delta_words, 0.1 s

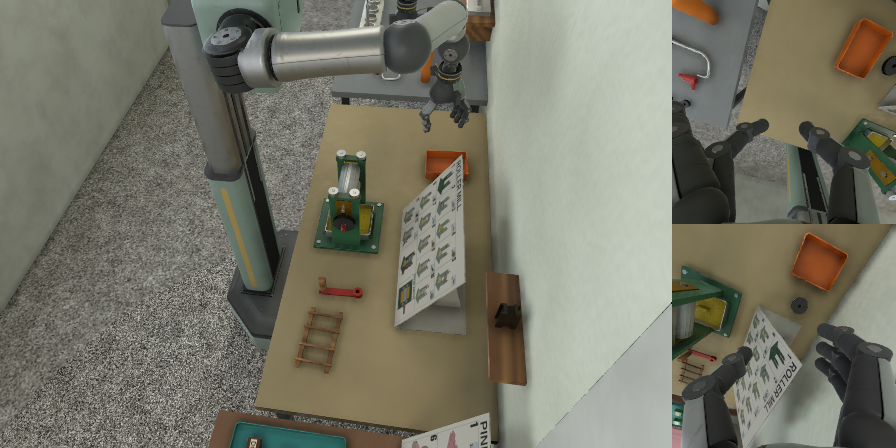R 252 945 1097, 0 100 -1, 93 0 36, 74, tips 0 -47 145, 23 45 147, 0 45 146, -23 45 147. L 175 954 1459, -1 100 -1, 16 -1 -99, 34, tips 0 27 145, 23 -103 129, 0 -25 147, -23 -101 131. Base. Camera 1277, -4 78 62, 100 5 0

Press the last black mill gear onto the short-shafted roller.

R near 1 tipaway 0 open 1t500500500i500500500m500500500r500500500 L near 1 tipaway 0t500501500i500500500m500500500r500498498 B536521500
